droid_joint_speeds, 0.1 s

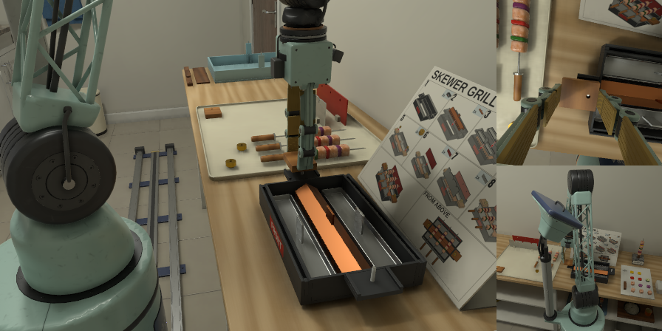R joints -23 16 136 0 28 24, 470 190 104, 0 0 -100, -1 -100 0, 69. Torso joints 16. Base. Camera 207 -580 482, 17 88 -45, 98 -20 -3

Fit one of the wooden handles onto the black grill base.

[0.00, 0.08, 0.04, 0.00, -0.12, 0.00, 0.67, 0.000, 0.000, 0.000, 0.00]
